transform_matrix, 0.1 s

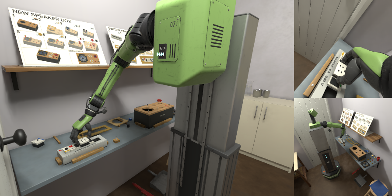R 239 -488 834, 0 -1 -100, 99 13 -1, 44, tips 15 17 124, 24 75 125, 6 75 125, -10 43 56. Base. Camera 440 299 1271, -61 -75 -25, -78 63 3
matrix: -0.135 0.991 -0.004 0.239 0.991 0.135 -0.008 -0.488 -0.007 -0.005 -1.000 0.834; gripper: 0.044; thumb: 0.015 0.017 0.124; index: 0.024 0.075 0.125; middle: 0.006 0.075 0.125; ring: -0.010 0.043 0.056
base: 0.000 0.000 0.000

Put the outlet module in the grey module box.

matrix: -0.130 0.991 0.001 0.239 0.991 0.130 -0.007 -0.488 -0.007 0.000 -1.000 0.833; gripper: 0.029; thumb: 0.017 0.044 0.118; index: 0.023 0.063 0.123; middle: 0.006 0.064 0.121
